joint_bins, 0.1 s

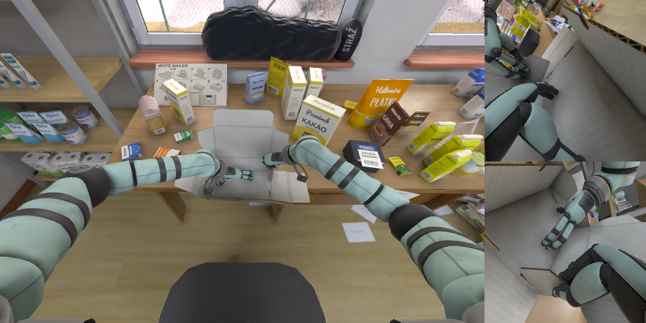R joints 40 36 -42 88 77 -60 -31, 520 -108 819, 32 -6 -95, 18 98 0, 0, tips 11 30 104, 17 38 104, 3 41 103. L joints 59 34 -80 78 85 -34 -20, 482 32 761, 15 1 -99, -20 98 -2, 81, tips 12 27 93, 17 -105 94, 3 -106 94. Torso joints 277. Base. Head 0 48. Camera 110 1 1397, 60 0 -80, 0 -100 0

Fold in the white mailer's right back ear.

128 128 128 128 128 128 128 0 128 128 128 128 128 128 128 128 128 128 128 128 128 128 128 128 255 128 128 128 128 128 128 128 128 128 128 128 128 128 128 128
